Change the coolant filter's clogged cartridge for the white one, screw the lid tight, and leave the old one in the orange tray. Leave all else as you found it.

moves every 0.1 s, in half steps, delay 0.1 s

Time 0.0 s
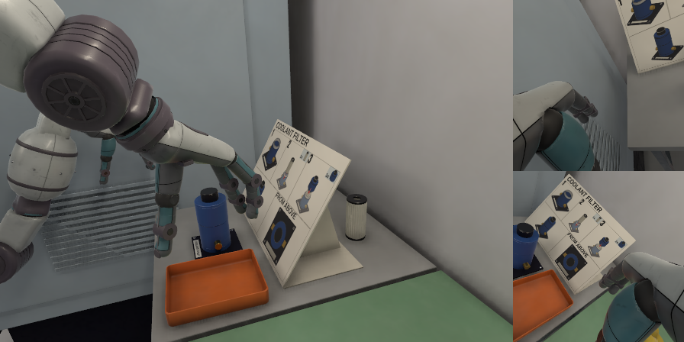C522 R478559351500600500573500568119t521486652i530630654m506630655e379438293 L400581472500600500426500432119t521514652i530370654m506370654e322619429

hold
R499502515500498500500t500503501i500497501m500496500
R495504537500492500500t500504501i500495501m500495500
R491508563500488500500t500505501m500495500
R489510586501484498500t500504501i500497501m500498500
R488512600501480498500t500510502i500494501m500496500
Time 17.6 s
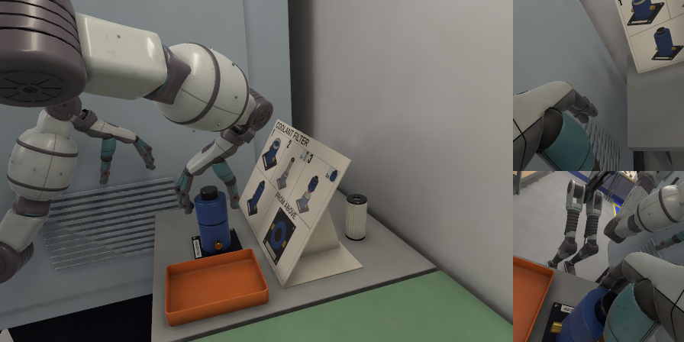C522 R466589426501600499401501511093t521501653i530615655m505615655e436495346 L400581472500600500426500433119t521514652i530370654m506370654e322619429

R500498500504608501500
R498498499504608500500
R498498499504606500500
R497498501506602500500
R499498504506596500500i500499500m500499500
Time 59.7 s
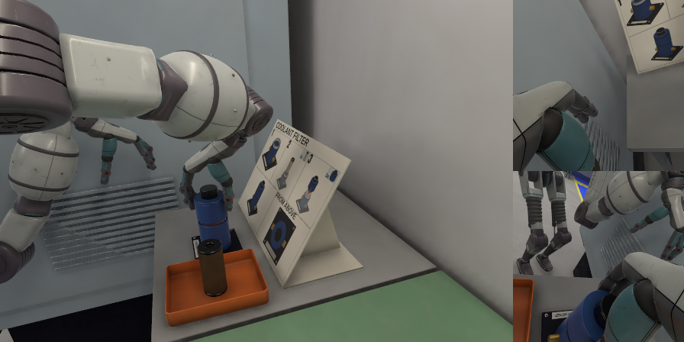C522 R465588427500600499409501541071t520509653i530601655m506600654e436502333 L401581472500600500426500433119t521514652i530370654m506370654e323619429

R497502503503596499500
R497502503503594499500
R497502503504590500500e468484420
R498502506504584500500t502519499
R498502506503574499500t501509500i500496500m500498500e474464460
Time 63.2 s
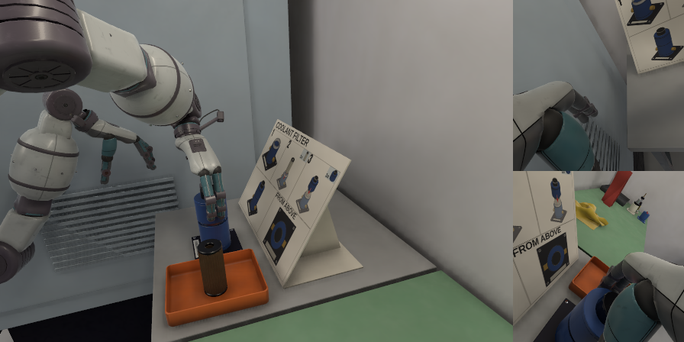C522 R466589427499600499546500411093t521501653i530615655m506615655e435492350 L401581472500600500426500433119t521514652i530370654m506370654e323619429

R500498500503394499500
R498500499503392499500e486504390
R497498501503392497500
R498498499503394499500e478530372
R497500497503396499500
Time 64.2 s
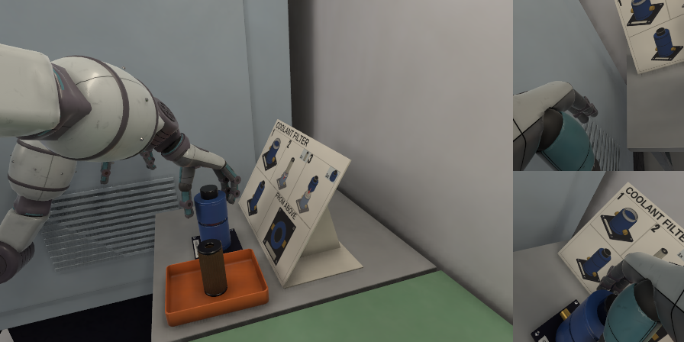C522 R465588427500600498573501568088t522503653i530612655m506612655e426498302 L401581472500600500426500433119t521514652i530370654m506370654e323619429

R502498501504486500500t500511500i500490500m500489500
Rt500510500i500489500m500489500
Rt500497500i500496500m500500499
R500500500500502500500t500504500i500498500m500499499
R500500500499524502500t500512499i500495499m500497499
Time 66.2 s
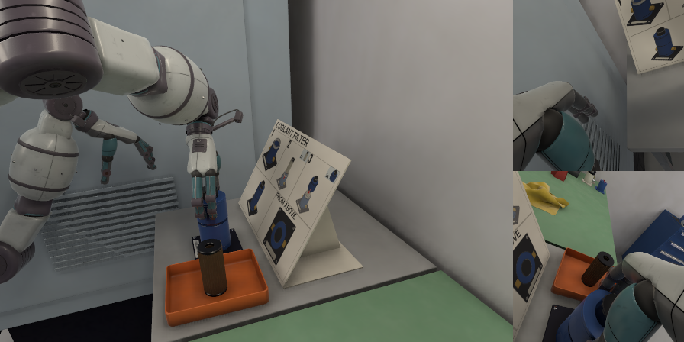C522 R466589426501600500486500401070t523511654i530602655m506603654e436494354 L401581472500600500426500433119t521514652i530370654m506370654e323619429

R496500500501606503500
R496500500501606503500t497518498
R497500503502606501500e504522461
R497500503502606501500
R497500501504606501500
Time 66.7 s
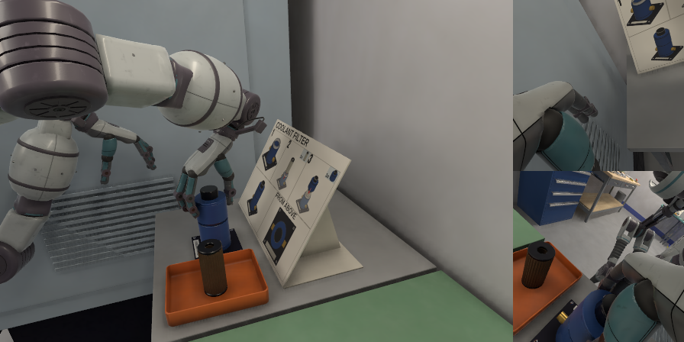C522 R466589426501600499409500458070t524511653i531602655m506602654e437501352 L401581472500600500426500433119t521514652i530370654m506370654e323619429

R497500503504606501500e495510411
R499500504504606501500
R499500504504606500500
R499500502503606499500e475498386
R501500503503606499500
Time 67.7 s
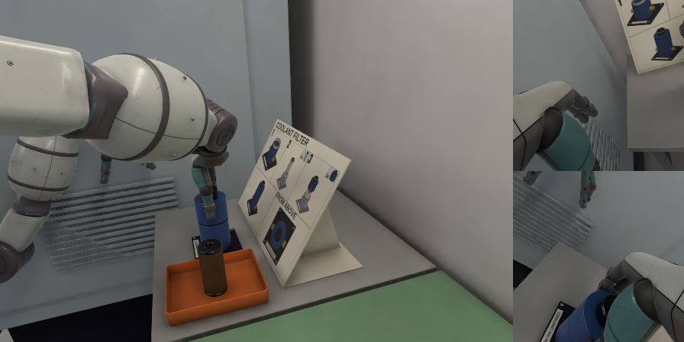C522 R465589427500600499487501599071t522510653i530601655m506602655e428499306 L400580472500600500426500433119t521514652i530370654m506370654e323619429

R502500501503542499500t501499500m500500499
R500500500i500501500m500501500
Rt501500500i500501500m500501500
Rt500499500i500503500m500503500
Rt500495500i500508500m500507500
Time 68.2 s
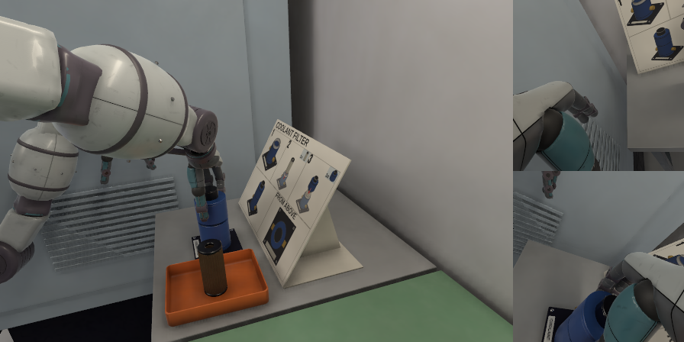C522 R465589427500600501512499599075t523508653i531603655m506603654e425492304 L401581472500600500426500433119t521514652i530370654m506370654e323619429

Rt499492500i499510500m500509500
Ri499509500m500509500
R500500500500494500500t499497500i499504500
R501500498498472499500
R501502496498448499500t500501500
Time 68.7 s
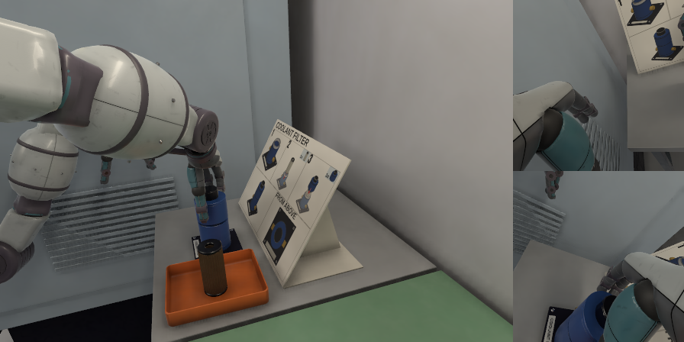C522 R465589427500600500507500600094t522500653i530614655m506615654e425492304 L400581472500600500426500433119t521514652i530370654m506370654e323619429

R503502499499432502500
R503502499499424502500
R502500501499416502500e530526563
R499500502499404502500
R501500503497396501500e533512604
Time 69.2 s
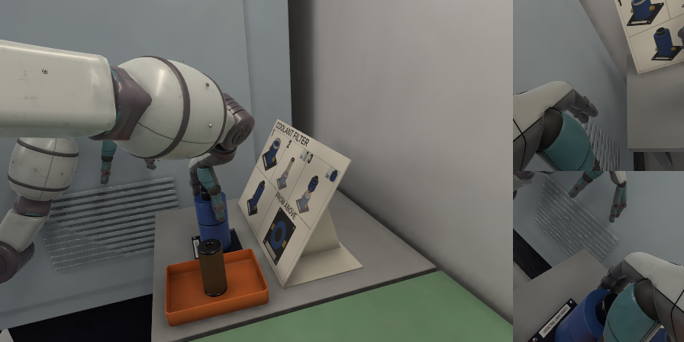C522 R465589426501600500442500581093t522501653i529614655m506615654e431502312 L401581472500600500426500433119t521514652i530370654m506370654e323619429

R501500503497394501500
R501500503497392501500
R501498503496392500500e516496615
R501498503496394499500
R501500503496394499500e505492589
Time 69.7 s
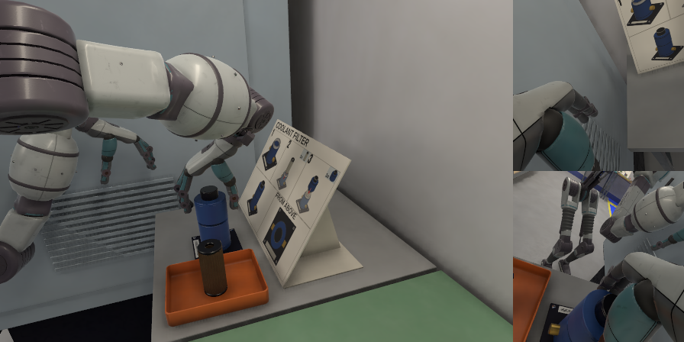C522 R465589426500600502400500494093t522501653i529614655m506615654e437503339 L401581472500600500426500433119t521514652i530370654m506370654e323619429

R501500503494392498500
R501500503494392498500e497484559
R501498503497394497500
R499498502497394497500
R499498502497392497500e494474504
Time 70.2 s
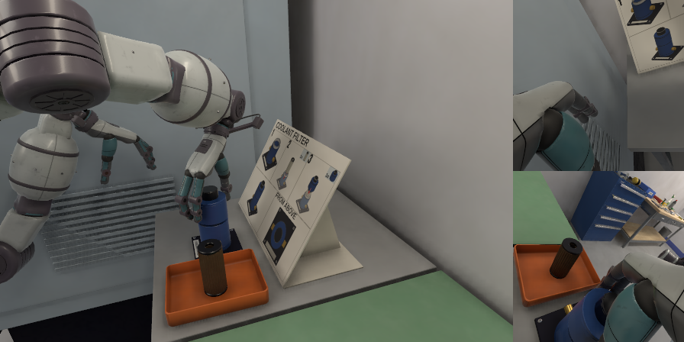C522 R466589427499600502451501413093t522501653i529614655m506615654e437500355 L401581472500600500426500433119t521514652i530370654m506370654e323619429

R499498502497392497500
R501498503499394497500
R499498502499394497500e493476450
R497498501499392497500
R497500501501392498500e491486422
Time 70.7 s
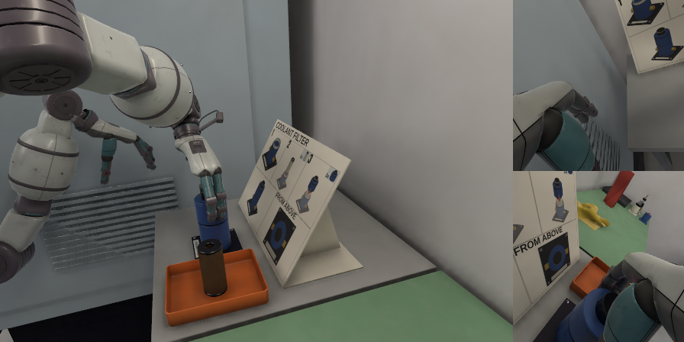C522 R466589427499600500547500412093t522501653i529614655m506615654e435493350 L401581472500600500426500433119t521514652i530370654m506370654e323619429

R499498502503394499500
R498500499503394499500e485506392
R498500499503392499500
R498500499503392499500e477532374
R498498499504398500500
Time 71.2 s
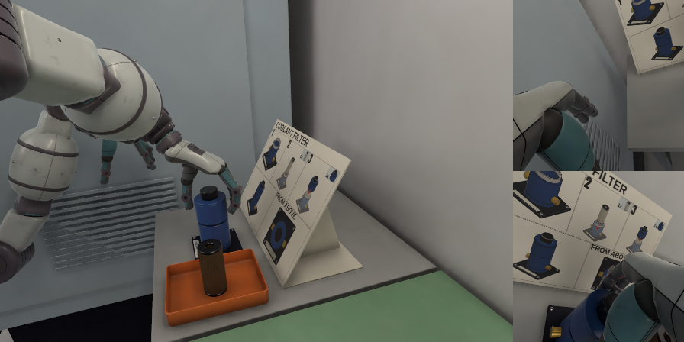C522 R466589427499600498600501493093t522501653i529614655m506615654e432492325 L401581472500600500426500433119t521514652i530370654m506370654e323619429

R499500497504406500500
R498500499504412500500t500502500m500498501e473536413
R498498499504422500500t500505500i500496500m500495501
R501498498504434501500t500508500i500493500m500491500
R503498499504460501500t500510500i500490500m500490500
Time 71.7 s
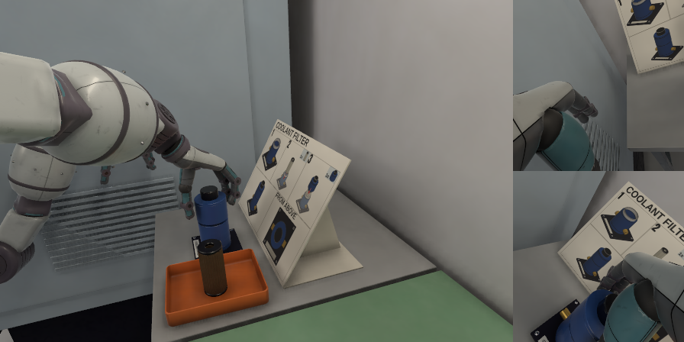C522 R465589427501600499573501568087t522504653i529612655m506612655e426500302 L401581472500600500426500433119t521514652i530370654m506370654e323619429

R502498501t500511500i500489500m500489500
R499500502502498501500t500511500i500489500m500490500
Rt500501500i501500500m500499500
R500500500500502500500t500509500i500497500m501498499
R498500499500524500500t501516499i500493499m501496498
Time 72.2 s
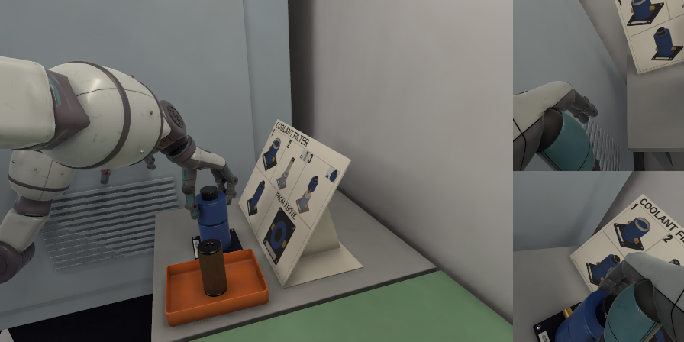C522 R465589427500600500565500576073t522510653i530603655m505603655e425501299 L401581472500600500426500433119t521514652i530370654m506370654e323619429

R500500500500550500500t501519499i500490499m500495499e510502519
R501500503500570500500t501519499i500488499m500492499e518502537
R501500503500584500500m500491499
R501500503500592500500t502518499i499488499
R501500503498600499500e529466605
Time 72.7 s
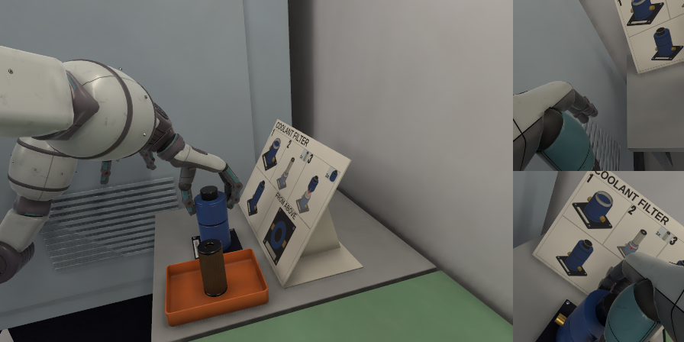C522 R465589427499600501596501529071t521512653i530603655m506604654e428499307 L401581472500600500426500433119t521514652i530370654m506370654e323619429

R502500501498606499500
R500500500496608499500e524476622
R500500500496608500500
R499500502496606500500e515496608
R497500501497606501500
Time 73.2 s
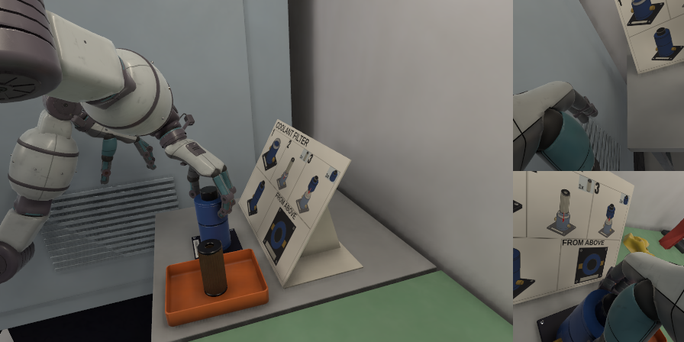C522 R466589427500600501577501436071t523512653i530603654m506603654e434493335 L401581472500600500426500433119t521514652i530370654m506370654e323619429

R498500499497608501500e509516578
R498500499497608501500
R498500499497606501500e508530548
R498500499499606502500
R498500499501606503500
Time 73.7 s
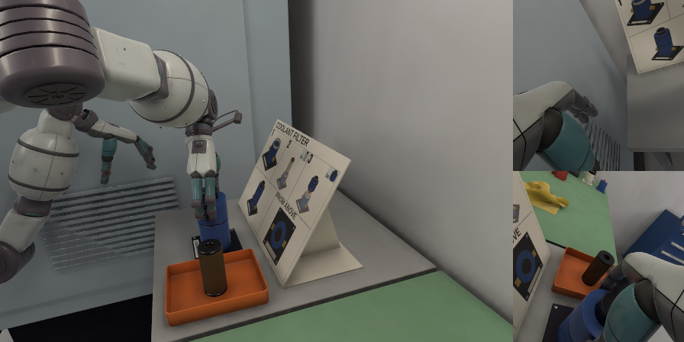C522 R466590426501600500487500401071t524512654i530603654m506603654e437497353 L401581472500600500426500433119t521514652i530370654m506370654e323619429

R497500501501606503500e506528500
R496500500501606503500t498519498
R498500499501606503500
R496500499502606501500e502516443
R496500500502606501500
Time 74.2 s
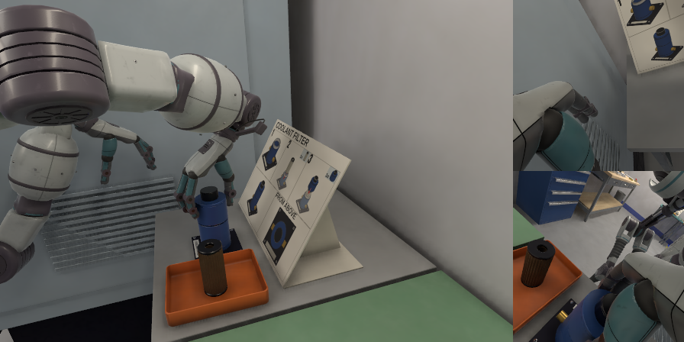C522 R466590426501600500409500459071t524512653i530603654m506603654e438503351 L401581472500600500426500433119t521514652i530370654m506370654e323619429

R497500501502604501500e493514410
R497500501502604501500
R497500501504606501500
R497500501504606500500e475500386
R500500500504606500500
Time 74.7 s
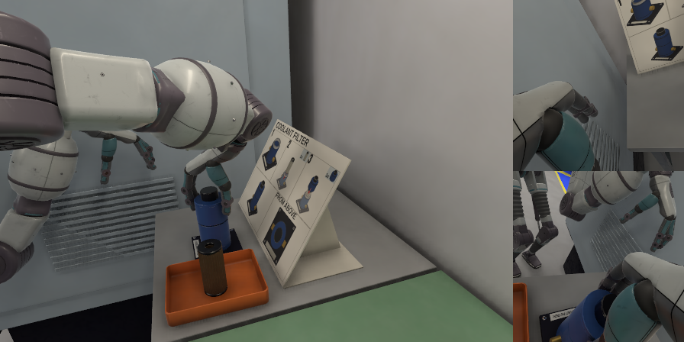C522 R465590426500600499416501555071t523511653i530602654m506602654e436505328 L401581472500600500426500433119t521514652i530370654m506370654e323619429

R499500502504598500500e468498403
R499500502503586499500
R499500502503578499500t499518499i499491500m501495500e472486438
R499500502503570499500t500508500i500496500m500498500
R499500502503564499500t501500500i500501500m499500500
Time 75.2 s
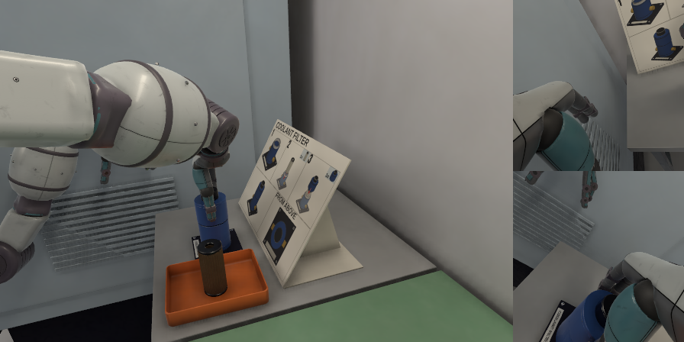C522 R465590427499600499486501599071t521511653i530602655m506602655e428502305 L401581472500600500426500433119t521514652i530370654m506370654e323619429

R499500502503544499500t501500500m500500499e487474484
R500500500501518498500t501500500i500501500m500501500
Rt501500500i500501500
Rt501499500i500502500m500502500
R500500500t500495500i500506500m500506500
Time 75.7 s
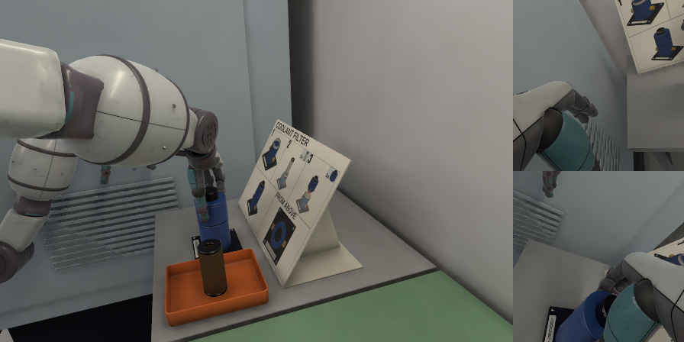C522 R465590427500600500512500599075t522508653i530604655m505604655e425497301 L401581472500600500426500433119t521514652i530370654m506370654e323619429

Rt500491500i500509500m500509500
Rt499493500i500509500m500509500
R500500500500498500500t499497500
R501502498500478500500
R501502498500454500500t500501500
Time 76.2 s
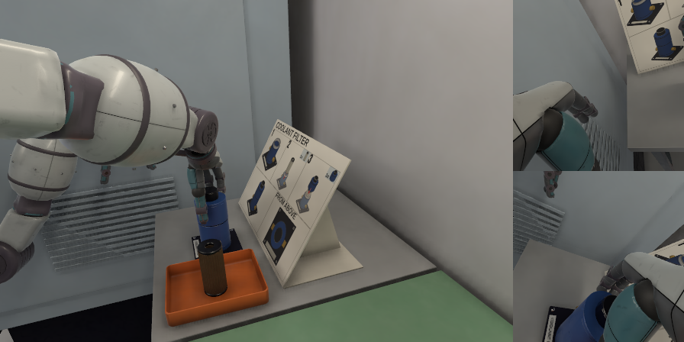C522 R465590427500600500509500600094t522500653i530614655m505614654e425497301 L401581472500600500426500433119t521514652i530370654m506370654e323619429

R503502499500436500500
R503502499498428499500e525532541
R502502501498422499500
R501502498499412502500
R500500500499400502500
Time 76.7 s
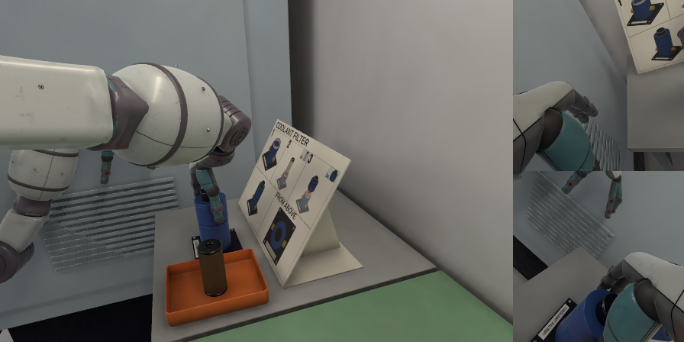C522 R465590426501600500447500585093t522501653i530615655m505615654e430505309 L401581472500600500426500433119t521514652i530370654m506370654e323619429

R501500503497394501500e532506613
R501500503496392500500
R502502501496392500500
R501498503496394500500e514496610
R501498503496394499500
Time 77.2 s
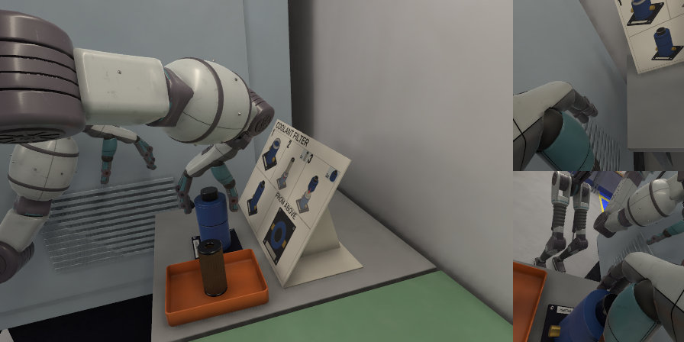C522 R465590426500600502400500502093t522501653i530615655m505615654e437505336 L401581472500600500426500433119t521514652i530370654m506370654e323619429

R501500503494392498500e502492580
R502498501495392496500
R501500503497394497500
R501498503496394499500e495476530
R499498502497392497500
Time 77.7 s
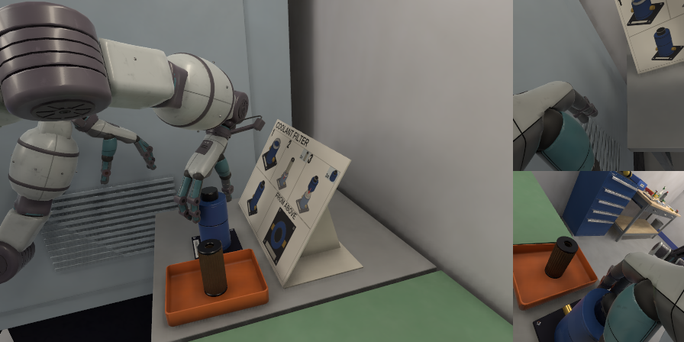C522 R466590427499600502444501417093t522501653i530615655m505615654e438502354 L401581472500600500426500433119t521514652i530370654m506370654e323619429

R501498503497392497500e495474492
R501498503497394497500
R499500502499394497500e494476459
R498500499499392497500
R500498500501392496500e491482428
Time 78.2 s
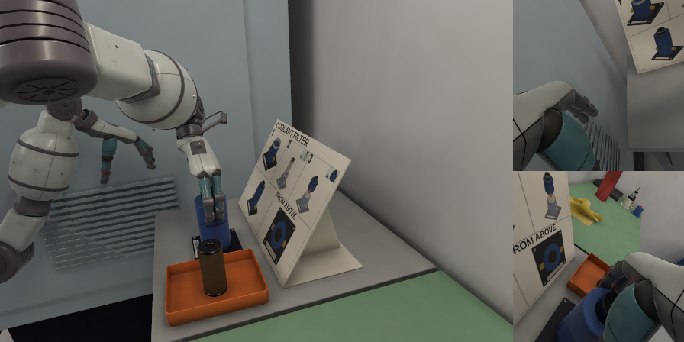C522 R466590427499600500540500408093t522501653i530615655m505615654e436496350 L401581472500600500426500433119t521514652i530370654m506370654e323619429

R499498502501394498500
R498500499501394498500e486502394
R498500499503392499500
R498500499504392500500e476524376
R498498499504394500500
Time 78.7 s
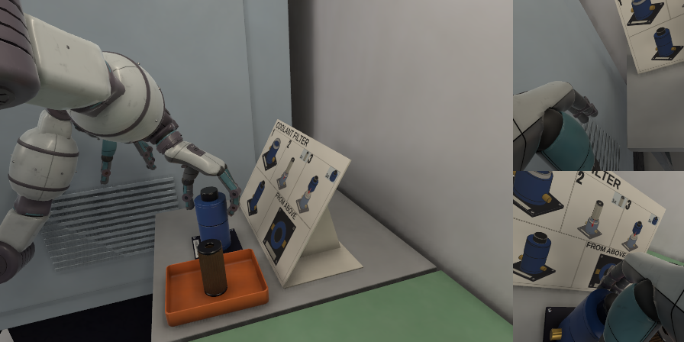C522 R466590427499600498599501485093t522501653i530615655m505615654e433494327 L401581472500600500426500433119t521514652i530370654m506370654e323619429

R497500497503402499500e471540389
R499500497504410500500
R501500498504418500500t500504500i500496500m500496500
R501500498504428501500t500508500i500493500m500493500
R500498500504450501500t500510500i500490500m500490500e487520465
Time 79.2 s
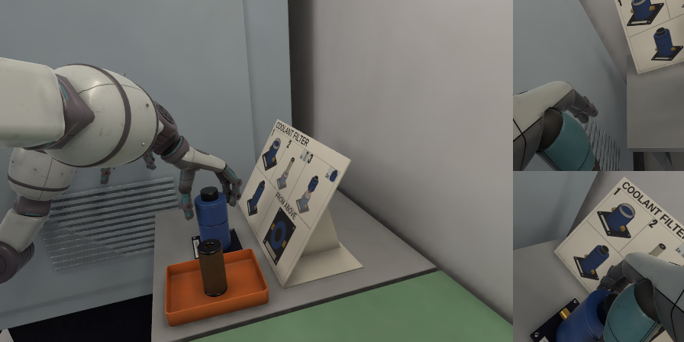C522 R465590427500600498576501565089t522503653i530612655m505613654e427501302 L401581472500600500426500433119t521514652i530370654m506370654e323619429

R502498501504476500500t500511500i500490500m500490500
Rt500511500i500489500m500489500
Rt500503500i500498500m501500500
Rt500514499i499493499m501498499
R501500498499516502500t500525498i499487499m500495499
